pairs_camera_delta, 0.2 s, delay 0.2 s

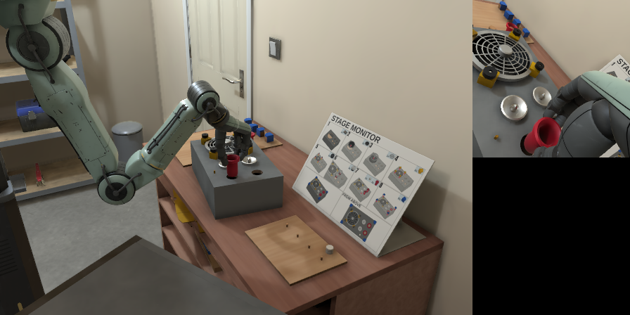R -13 -1 1255, 2 90 44, 68 -34 65, 41, tips 20 26 149, 31 86 150, 8 85 150, -14 51 68. Base. Camera 747, -2 -90 -45

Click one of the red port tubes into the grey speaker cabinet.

position x=+0 y=+6 z=+4 grip=-15 thumb thumb_x=+2 thumb_y=+20 thumb_z=-4 index index_x=-1 index_y=-10 index_z=-2 middle middle_x=+0 middle_y=-9 middle_z=-3 ring ring_x=+0 ring_y=+0 ring_z=+0 | base forward=+0 left=+0 turn_left=+0.0
